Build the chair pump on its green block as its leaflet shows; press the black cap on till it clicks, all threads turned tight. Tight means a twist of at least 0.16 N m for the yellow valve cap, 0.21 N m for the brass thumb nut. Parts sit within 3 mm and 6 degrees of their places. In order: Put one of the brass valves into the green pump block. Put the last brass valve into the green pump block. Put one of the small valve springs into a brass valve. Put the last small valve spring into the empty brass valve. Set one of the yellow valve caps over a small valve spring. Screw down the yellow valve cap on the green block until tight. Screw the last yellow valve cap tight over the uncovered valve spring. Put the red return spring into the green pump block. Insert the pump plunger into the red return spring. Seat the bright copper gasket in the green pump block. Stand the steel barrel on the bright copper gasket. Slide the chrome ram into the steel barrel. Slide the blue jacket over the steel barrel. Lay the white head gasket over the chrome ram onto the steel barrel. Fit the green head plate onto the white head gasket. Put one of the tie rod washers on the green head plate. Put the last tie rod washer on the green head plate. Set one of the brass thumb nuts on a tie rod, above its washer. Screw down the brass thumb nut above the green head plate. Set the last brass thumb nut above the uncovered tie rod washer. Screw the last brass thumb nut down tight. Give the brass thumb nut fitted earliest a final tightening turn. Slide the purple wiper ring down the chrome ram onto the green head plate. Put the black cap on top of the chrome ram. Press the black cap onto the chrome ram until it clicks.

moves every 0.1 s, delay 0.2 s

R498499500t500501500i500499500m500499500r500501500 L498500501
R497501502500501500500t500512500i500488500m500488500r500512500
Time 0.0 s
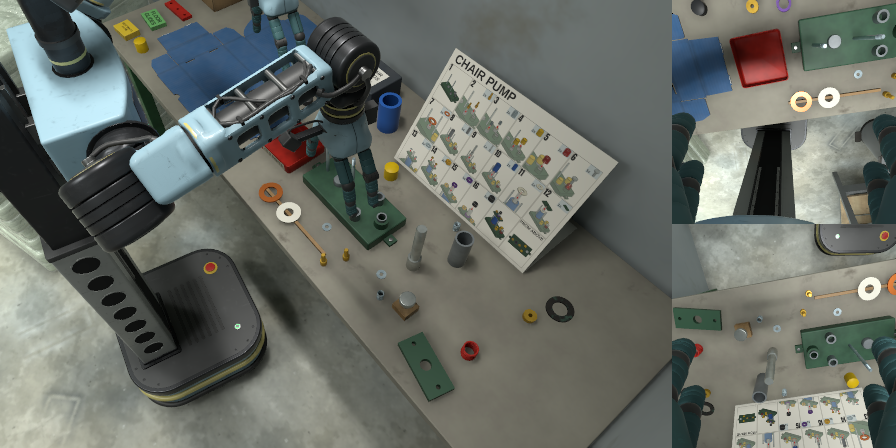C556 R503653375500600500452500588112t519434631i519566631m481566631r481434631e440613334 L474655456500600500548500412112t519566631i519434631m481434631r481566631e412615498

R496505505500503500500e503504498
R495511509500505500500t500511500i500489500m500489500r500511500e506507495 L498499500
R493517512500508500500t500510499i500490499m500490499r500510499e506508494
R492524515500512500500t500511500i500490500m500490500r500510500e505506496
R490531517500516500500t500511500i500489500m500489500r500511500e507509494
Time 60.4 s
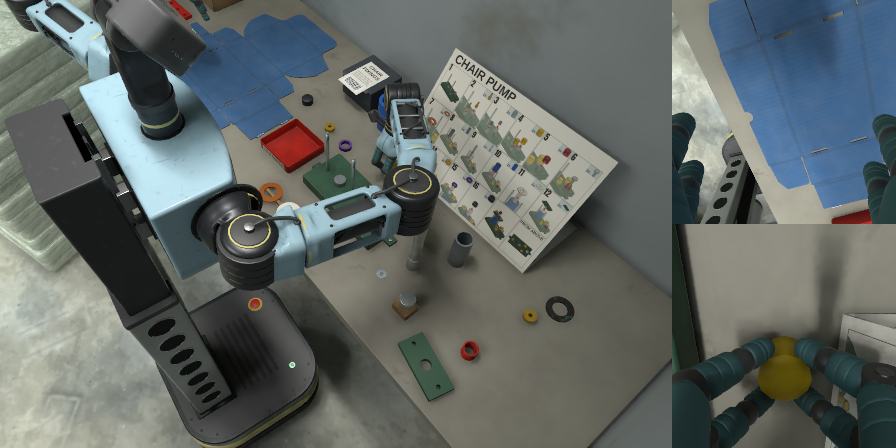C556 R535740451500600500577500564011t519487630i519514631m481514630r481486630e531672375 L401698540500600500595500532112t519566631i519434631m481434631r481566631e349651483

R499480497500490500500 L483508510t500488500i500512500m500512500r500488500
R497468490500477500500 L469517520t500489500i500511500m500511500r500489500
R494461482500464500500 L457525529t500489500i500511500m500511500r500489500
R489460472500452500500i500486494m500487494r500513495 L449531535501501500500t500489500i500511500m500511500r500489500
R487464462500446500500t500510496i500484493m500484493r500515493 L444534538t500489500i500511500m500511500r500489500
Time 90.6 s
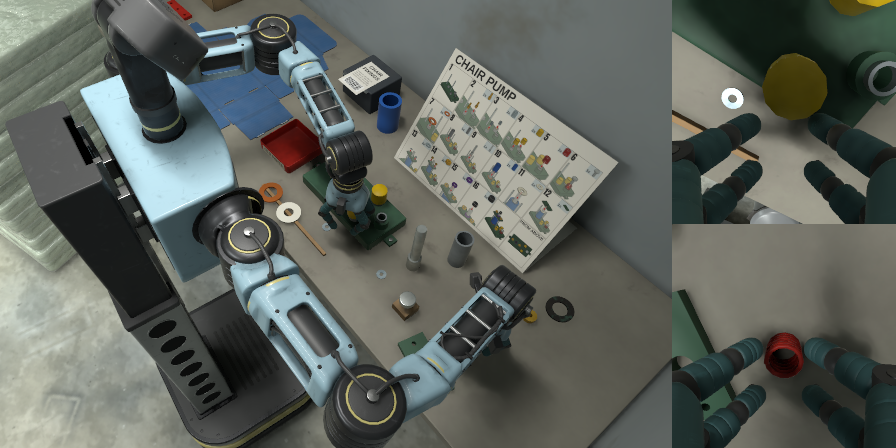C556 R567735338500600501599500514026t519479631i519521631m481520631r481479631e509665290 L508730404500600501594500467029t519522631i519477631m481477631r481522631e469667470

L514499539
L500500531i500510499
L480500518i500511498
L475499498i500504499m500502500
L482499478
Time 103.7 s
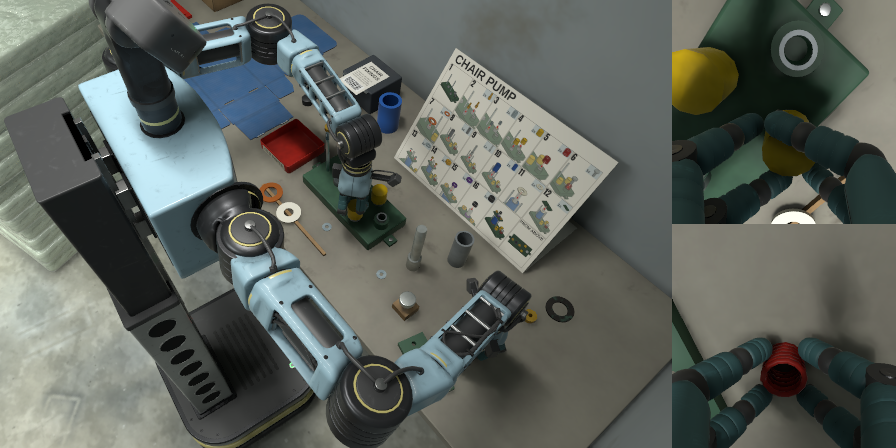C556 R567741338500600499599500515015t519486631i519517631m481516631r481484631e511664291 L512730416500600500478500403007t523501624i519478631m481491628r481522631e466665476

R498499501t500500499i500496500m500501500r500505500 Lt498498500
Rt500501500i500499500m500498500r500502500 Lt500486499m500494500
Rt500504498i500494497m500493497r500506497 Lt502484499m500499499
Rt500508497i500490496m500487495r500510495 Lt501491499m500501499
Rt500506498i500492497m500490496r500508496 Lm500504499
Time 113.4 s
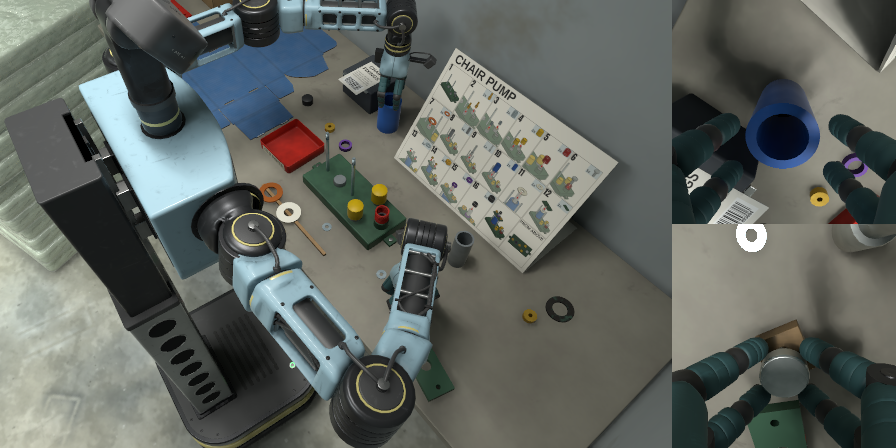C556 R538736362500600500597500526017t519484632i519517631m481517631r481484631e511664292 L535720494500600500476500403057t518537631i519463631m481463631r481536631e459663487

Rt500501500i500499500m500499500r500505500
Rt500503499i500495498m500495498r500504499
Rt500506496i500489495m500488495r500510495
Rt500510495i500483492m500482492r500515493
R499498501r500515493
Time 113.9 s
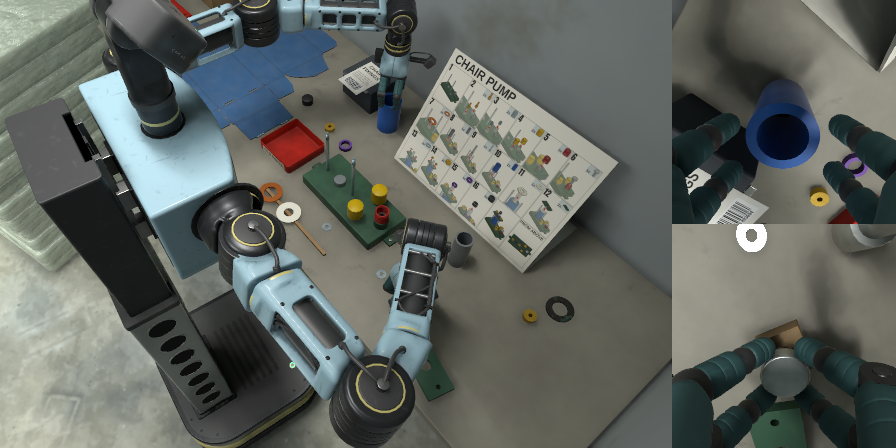C556 R538736362500600500597500526010t519488631i519514631m481514631r481487631e511664292 L536720494500600500476500403057t518537631i519463631m481463631r481536631e459663487

R499490501m500485493
R498480501i500486494
R494469505
R488462511
R477461525
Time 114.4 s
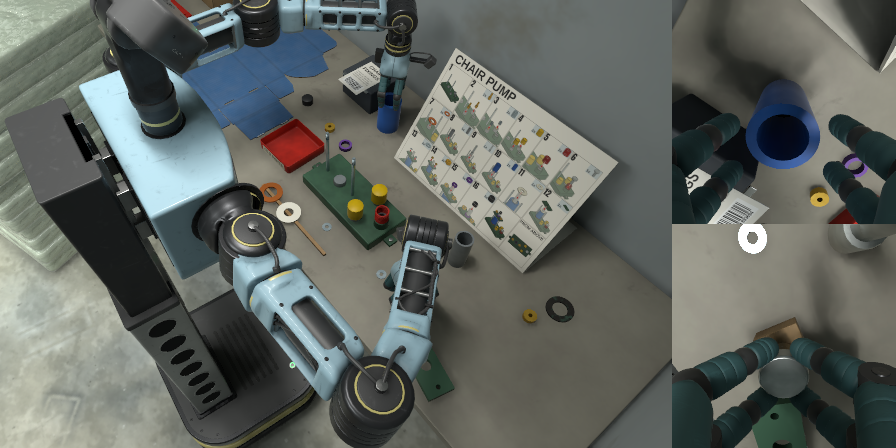C556 R537731362500600500597500526006t519489630i519512630m481511630r481488631e511663291 L536720494500600500476500403057t518537631i519463631m481463631r481536631e459663487

R467464537
R463469549e537495536 Le501501499
R465473556e544492549 Le501502499
R474476562e546488560
R484478566e543489570
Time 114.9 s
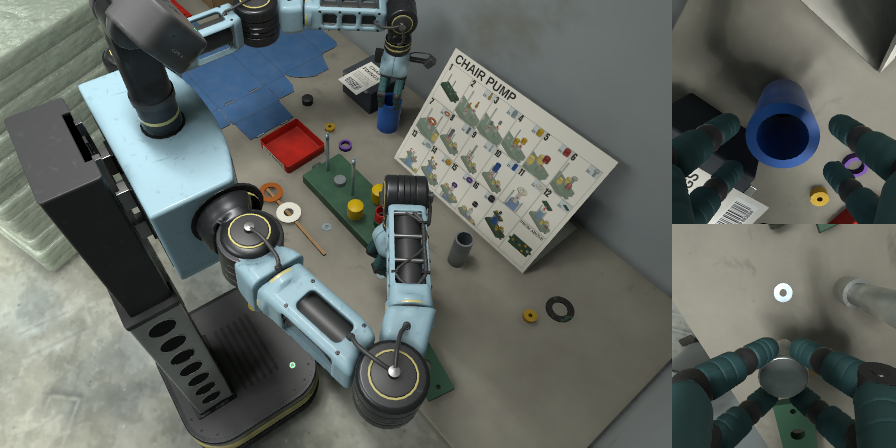C556 R526717377500600500597500526006t519489630i519512630m481511630r481488631e521662301 L536720494500600500476500403057t518537631i519463631m481463631r481536631e459663487

R496481567e536491570
R504486564501499500500e526491567
R509496555m500487494r500515492e517495555
R510505544e511501543 Le502500498
R507510528
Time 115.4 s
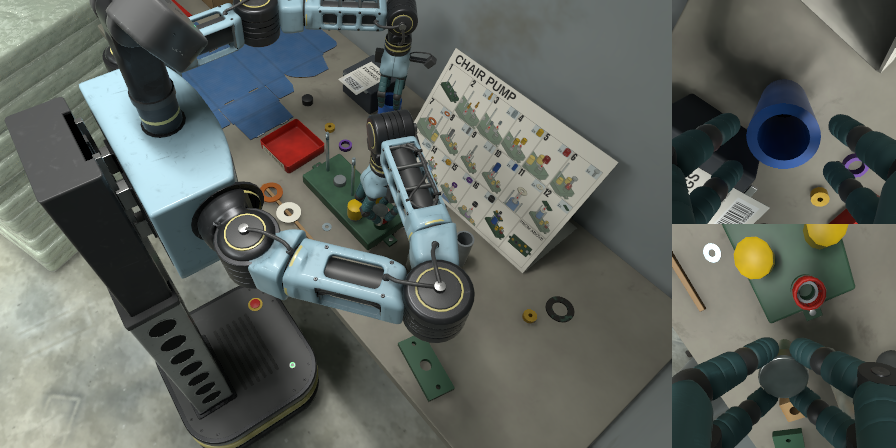C556 R524710401500600499597500526006t519489630i519512630m481511630r481488631e534659323 L536720494500600500476500403057t518537631i519463631m481463631r481536631e459663487

R504513515
R501511505
R500506501
hold
hold
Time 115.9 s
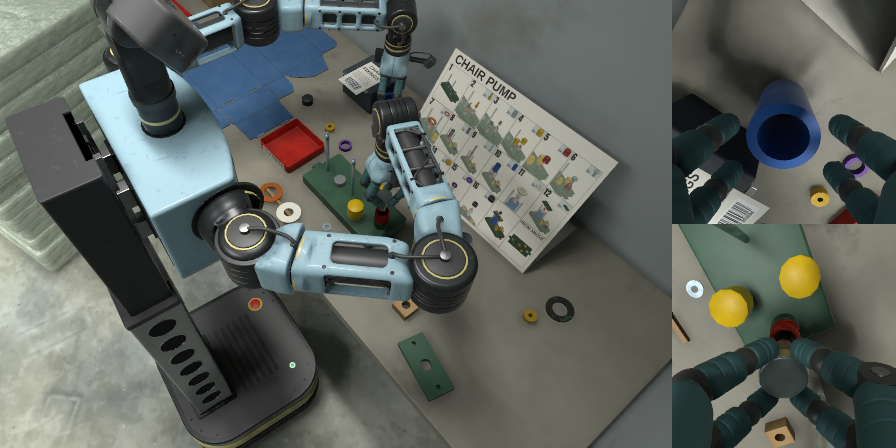C556 R527714410500600500596500527006t519489630i519512630m481511630r481488630e537659335 L536720494500600500476500403057t518537631i519463631m481463631r481536631e459663488

hold
R499500500
R499501500
R499503500
R499503500
R499503500
R499504500
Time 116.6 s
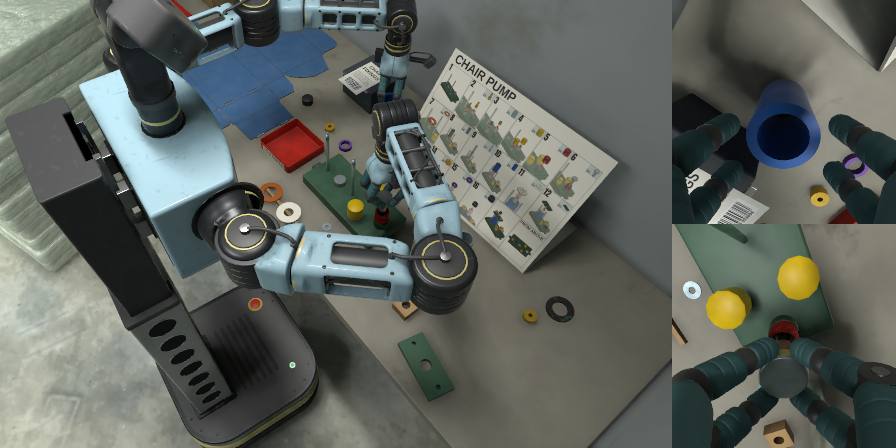C556 R527715411500600500596500527006t519489630i519512630m481511630r481488630e537660335 L536720494500600500476500403057t518537631i519463631m481463631r481536631e459663488

R499511500
R499519500
R499525499
R499525499
R498518499
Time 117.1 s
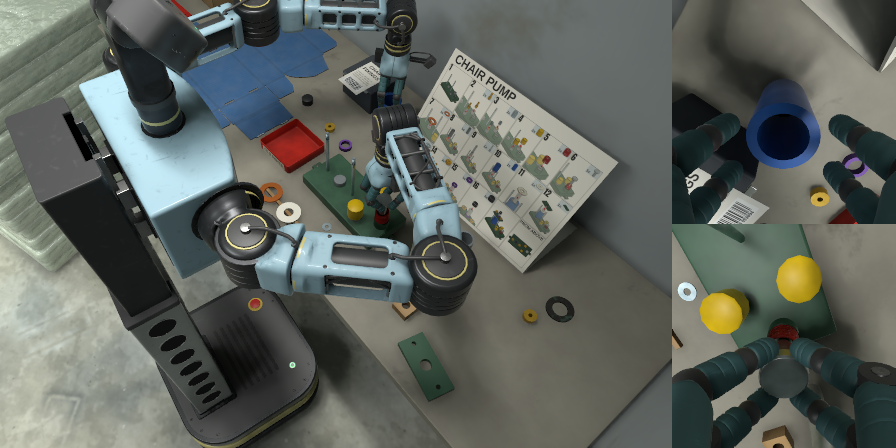C556 R527719411500600500596500527006t519489630i519512630m481511630r481488630e537662335 L535720494500600500476500403057t518537631i519463631m481463631r481536631e459663488

hold
R498503500
hold
hold
hold
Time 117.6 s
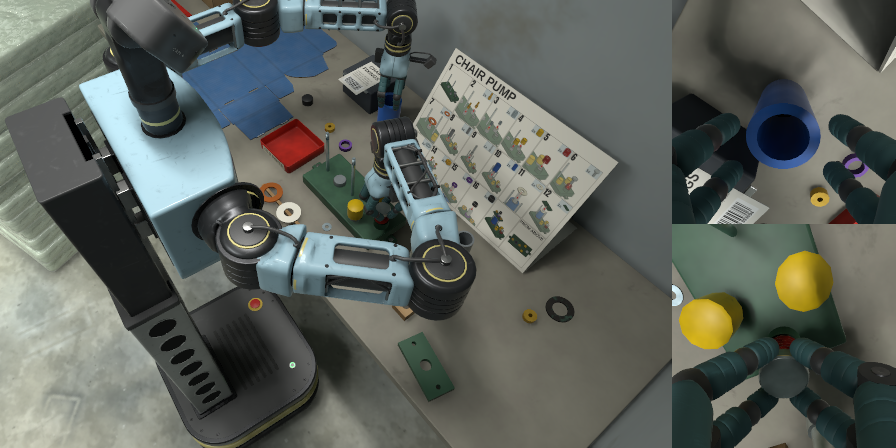C556 R527726411500600500596500527006t519489630i519512630m481511630r481488630e537665335 L536720494500600500476500403057t518537631i519463631m481463631r481536631e459663488

Rt499503499i501493497m501493497r501508497
Rt500501500i500501500m500501500r500501500
Rt500498500i500502500m500502500r500498500
Rt500496500i500504500m500504500r500496500
Rt500492500i500507500m500507500r500493500
Rt499491500i500508500m500509500r500491500
Rt499493500
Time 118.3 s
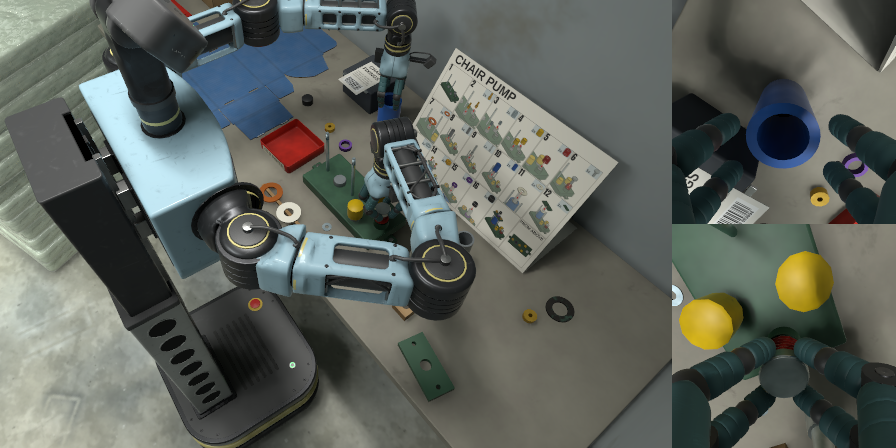C556 R527726411500600500596500527013t519486630i519515631m481515631r481485630e537665335 L535720494500600500476500403057t518537631i519463631m481463631r481536631e459663488

Rt499497501i500503501m500503501r500497501
R499494500
R499486500
R492478499500498500500t500487500i500513500m500513500r500487500
R480476499500496500500t500485500i500515500m500515500r500485500
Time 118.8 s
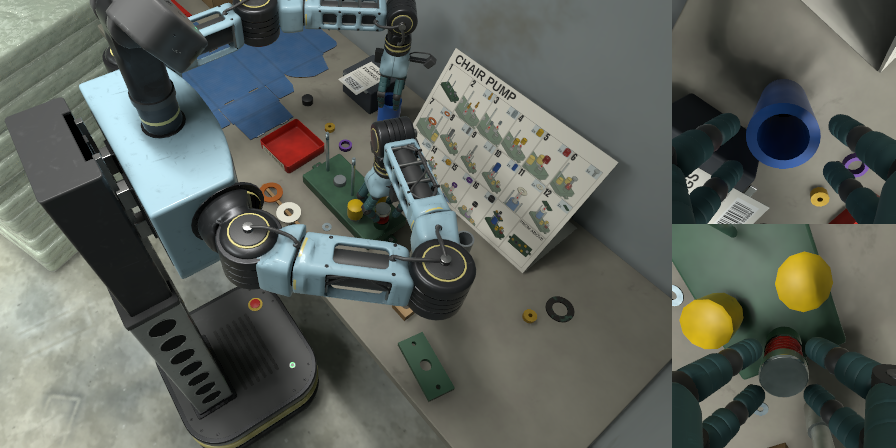C556 R527724411500600500596500527027t518479631i519522631m481522632r481478631e537664335 L536720494500600500476500403057t518537631i519463631m481463631r481536631e459663488

R462482499500492500500e501490508
R445492500500488500500
R433502502500485500500
R427510506500482500500t500499500r500498500
R426515512499481501500 L498500500
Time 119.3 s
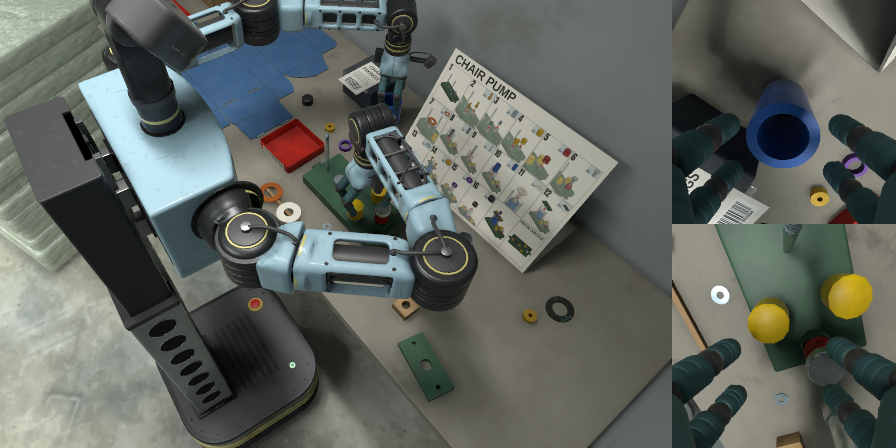C556 R514718411501600501593499536056t518464631i519536631m481536632r481465631e537661337 L536720494500600500476500403057t518537631i519463631m481463631r481536631e459662488

R427517519499480501500e495508566
R429517527500480501500
R432517535500480501500
R437518540500481501500
R443520543501482501500
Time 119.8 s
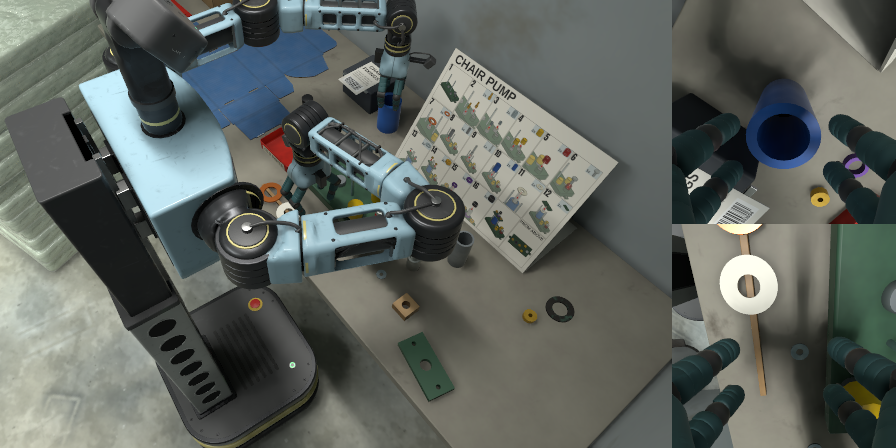C556 R482725419501600500578500562057t518463631i519536631m481536632r481463631e535665365 L535720494500600500476500403057t518537631i519463631m481463631r481536631e459663488

R452523540501485501500
R462525534501488501500
R474525524501491501500
R485523514501494500500
R493517507
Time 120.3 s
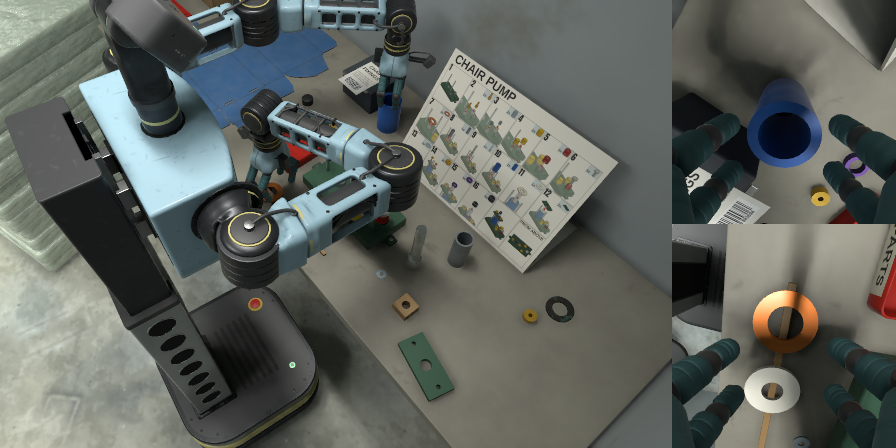C556 R464735435500600499564501577057t518463631i519536631m481536632r481463631e523671388 L535720494500600500476500403057t518537631i519463631m481463631r481536631e459663488

hold
R499504500
hold
hold
hold
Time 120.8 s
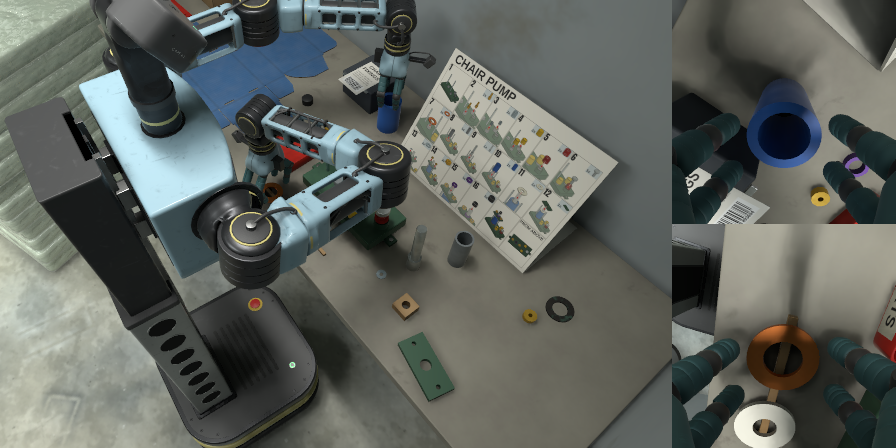C556 R462739437500600500562500579057t518463631i519536631m481536632r481463631e521673390 L535720494500600500476500403057t518537631i519463631m481463631r481536631e459663488

hold
hold
R500500499
R501500498
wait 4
R499505499
R499511499
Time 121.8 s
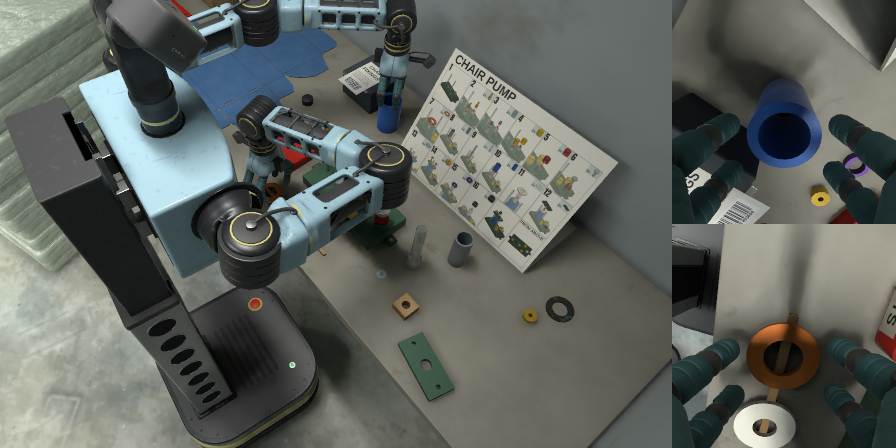C556 R462739436500600500562500579057t518463631i519536631m481536632r481463631e521673390 L535720494500600500476500403057t518537631i519463631m481463631r481536631e459663488

R499515499
R499515499t500505500i500495500m500495500r500505500
R499510499
Rt500505500
Rt500505500i500495500m500495500r500505500
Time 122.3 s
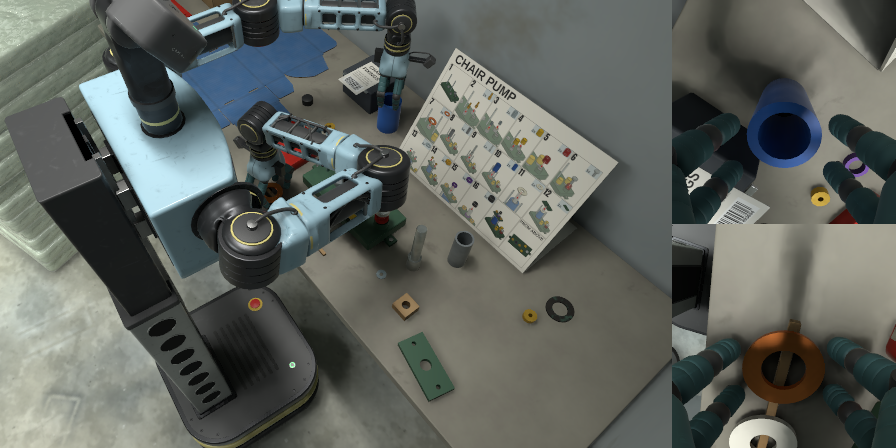C556 R462744436500600500562500579051t518467631i519534631m481534632r481466631e521676390 L535720494500600500476500403057t518537631i519463631m481463631r481536631e459663488

Rt500505500i500495500m500494500r500505500
Rt500505500i500494500r500505500
Rt500505500i500499500m500494500r500500499
Rt500501500i500497499m500497499r500502499
Rt500504499i500492498m500492498r500508498
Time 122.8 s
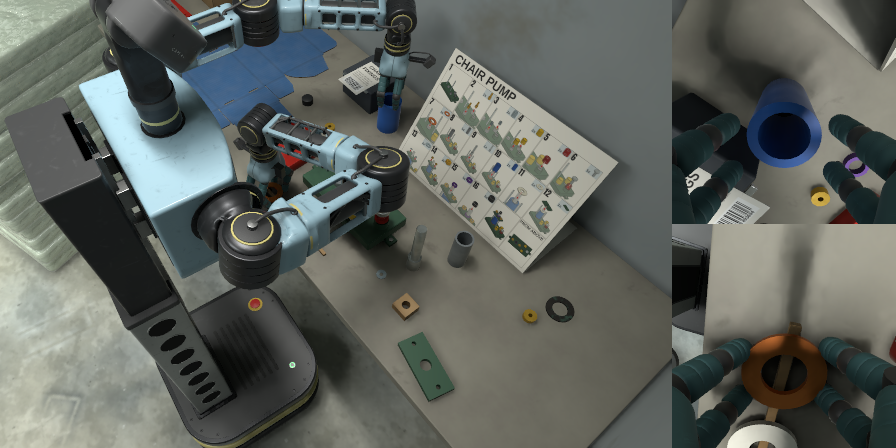C556 R462745436500600500562500579042t518472631i519531632m481528632r481470631e521676390 L535720494500600500476500403057t518537631i519463631m481463631r481536631e459663488

Rt500507498i500486497m500488497r500514498
R500498499t500509497i500485496m500486496r500516497
R500490499500499500500e502491500
R502478499t500508498r500514497
R509461500501498500500i500486497
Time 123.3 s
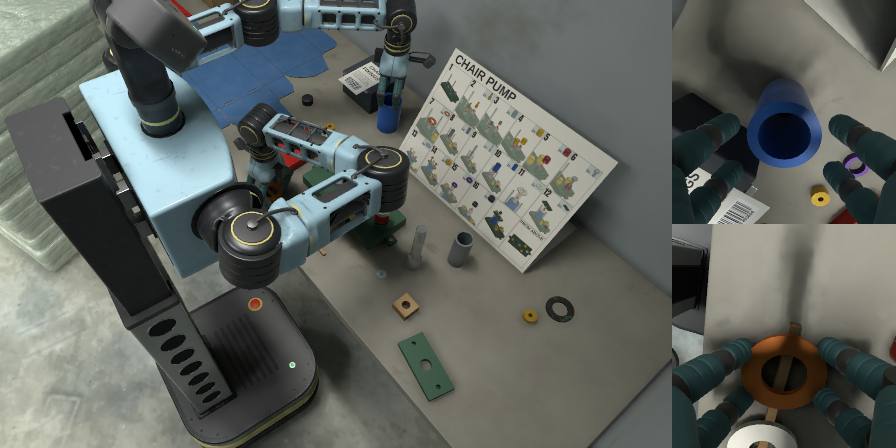C556 R462744436500600500562500579040t519474630i519529631m481527631r481471631e521676390 L535720494500600500476500403057t518537631i519463631m481463631r481536631e459663488

R519447501500497500500
R531439502500496500500
R541437503500495500500
R548438503500494500500
R552440504500494500500
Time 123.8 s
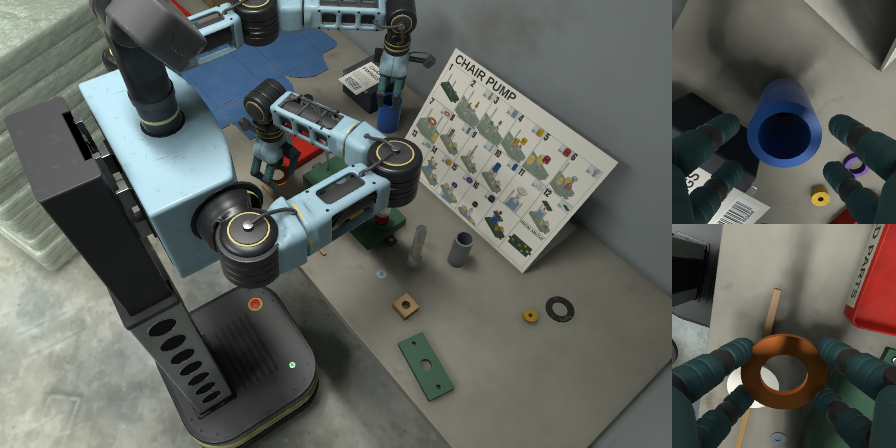C556 R469726437500600500559500581039t519474630i519529631m481526631r481471631e524667387 L535720494500600500476500403057t518537631i519463631m481463631r481536631e459663488

R554442504499493500500
R554446504499494500500
R551454504499494500500
R547465503500495499500e506485483
R537486502500496499500e504494489
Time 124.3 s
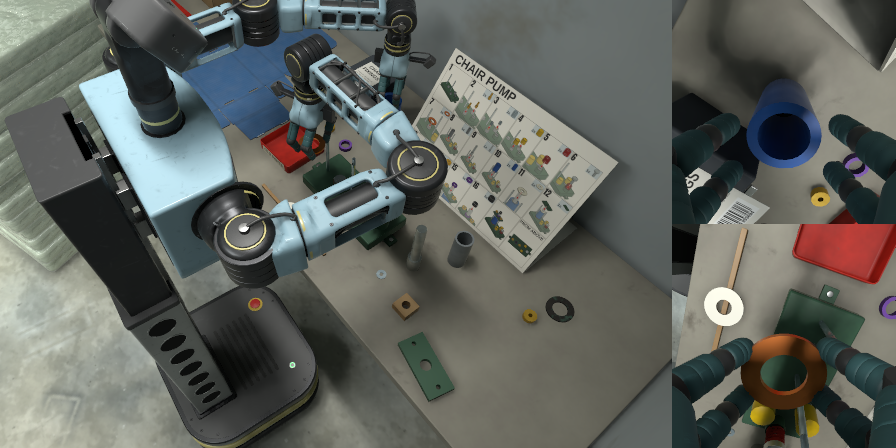C556 R491703439499600500551500586039t519474630i519529631m481526631r481471631e531657376 L535720494500600500476500403057t518537631i519463631m481463631r481536631e459663488

R527507502500496499500e504503491
R515534501500496499500e504514493
R507553500500495499500
R501566499500495500500
R499570499500495500500
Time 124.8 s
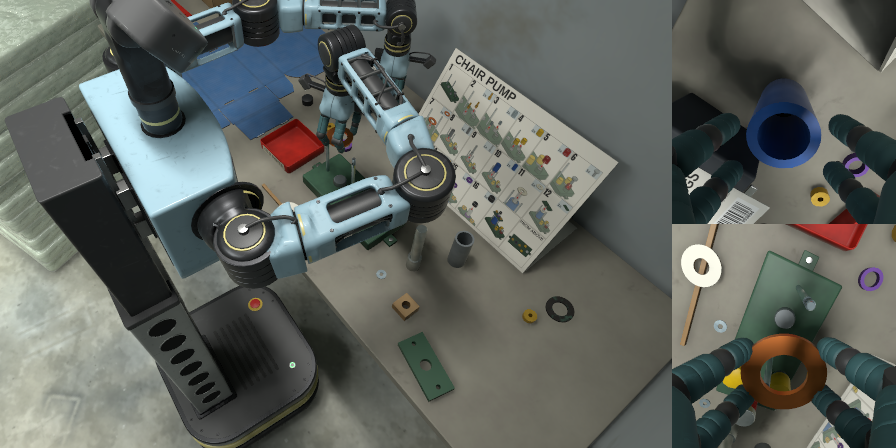C556 R503703440500600500546500589039t519474630i519529631m481526631r481471631e533656370 L535720494500600500476500403057t518537631i519463631m481463631r481536631e459663488

R499564499500496500500
R499555499
R499541499501498500500
R498529499
R499516499
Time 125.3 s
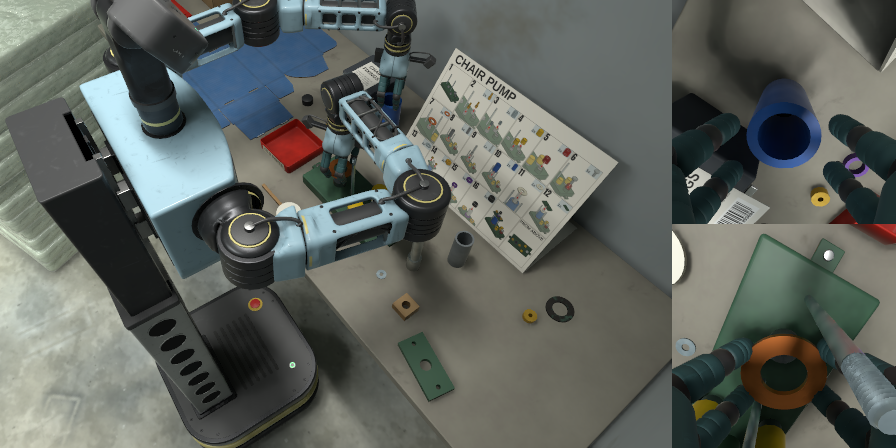C556 R504729440500600499541501591039t519474630i519529631m481526631r481471631e533668370 L535720494500600500476500403057t518537631i519463631m481463631r481536631e459663488

hold
hold
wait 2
R499500499500500499500
R499502499
R499503499
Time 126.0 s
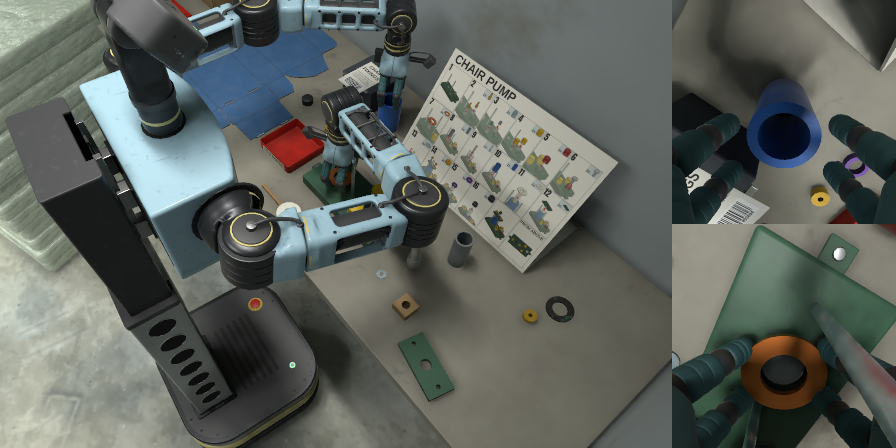C556 R504735440499600500540500592039t519474630i519529631m481526631r481471631e533672370 L535720494500600500476500403057t518537631i519463631m481463631r481536631e459663488

R499503499
R499503500
R499503500
R499503499
R499503499
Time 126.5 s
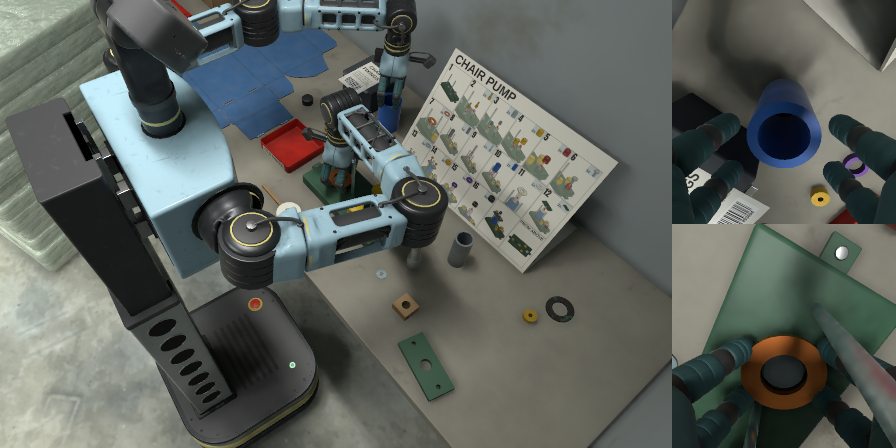C556 R504736440500600500540500592039t519474630i519529631m481526631r481471631e533672370 L535720494500600500476500403057t518537631i519463631m481463631r481536631e459663488

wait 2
Ri501486497m501488497r501514497
Ri501486497m501488497r501514497
Ri501486497m501488497r501514497
Ri501486497m501488497r501514497
Rt500504500i501493499m501494499r501507499
Rt500499500i500499500m500499500r500499500
Rt500498500i500502500m500502500r500498500
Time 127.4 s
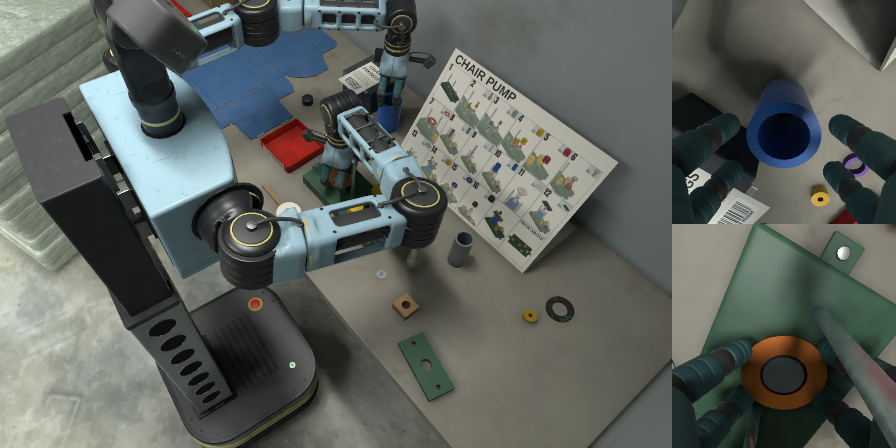C556 R504737440500600500540500592039t519473630i519529631m481526631r481471631e533673370 L535720494500600500476500403057t518537631i519463631m481463631r481536631e459663488

Rt500496500i500504500m500504500r500496500
Rt500493500i500507500m500509500r500494500
Rt499492500i500508500m500510500r500493500
Rt499495500i500508500m500510500r500493500
Ri500506500m500508500r500495500
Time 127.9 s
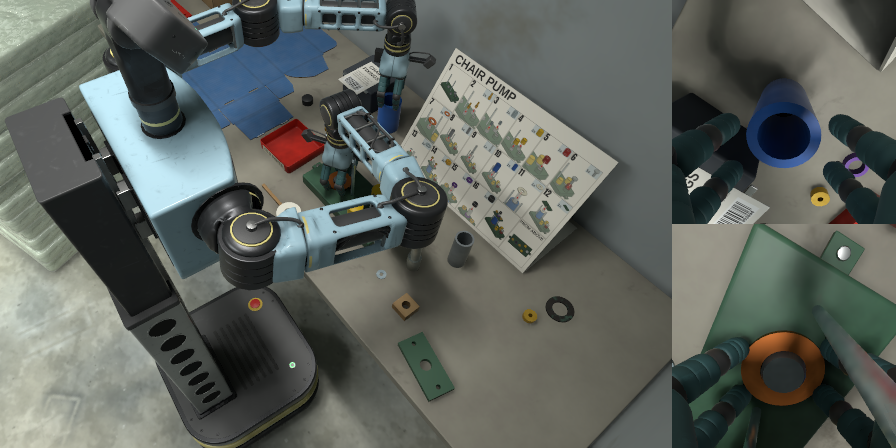C556 R504737440500600500540500592047t519469631i519532631m481529631r481468631e533673370 L535720494500600500476500403057t518537631i519463631m481463631r481536631e459663488

R499494499t500505500i500492500m500496500r500504500
R499484499i500488500m500489500r500511500e501489501
R499467499
R499448500t500505500i500495500m500495500r500505500
R499433500t500505500i500497500m500496500r500504500
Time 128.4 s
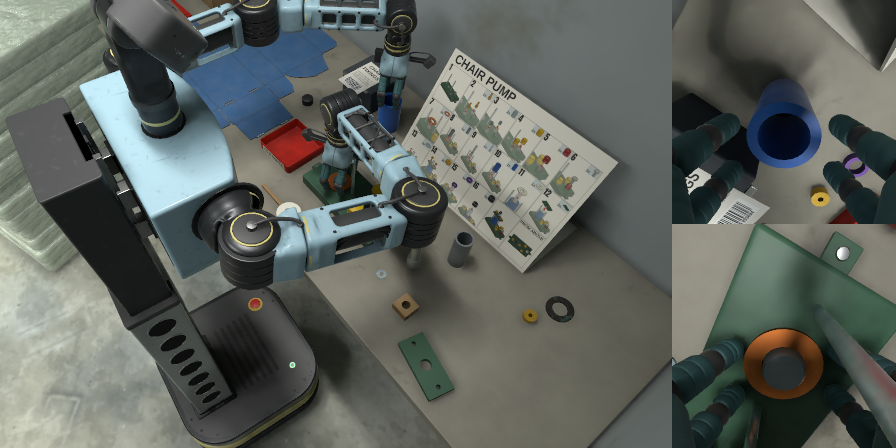C556 R504736440500600500540500592050t518467631i519533631m481534631r481465631e533672370 L535720494500600500476500403057t518537631i519463631m481463631r481536631e459663488

R499425499t500502500i500499500m500499500r500501500
R500424499499501500500t500502500i500493499m500493499r500507499
R501429498t500500501i500499500m500499500r500501500
R509442492t500504500i500495499m500495499r500505499e500473494
R523458481t500501500i500502500m500502500r500499500
